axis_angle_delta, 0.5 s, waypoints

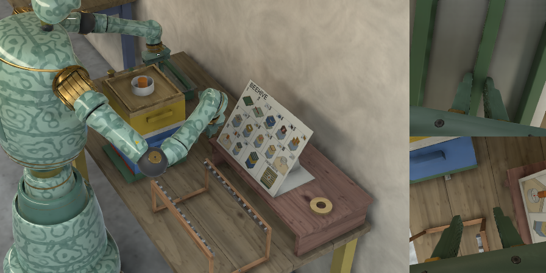R 469 -335 223, 0 35 -94, 100 0 0, 45. L 611 263 77, -1 -21 -98, -100 5 0, 17. Base. Camera -428 -1832 1664, 40 66 -64, 86 -52 0

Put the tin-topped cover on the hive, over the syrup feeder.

right position: 0.0 0.0 0.0
left position: -0.1 -0.1 8.4; rotation: 0.11 -0.81 0.58 0.1; gripper: 0.1
base: 0.0 0.0 0.0
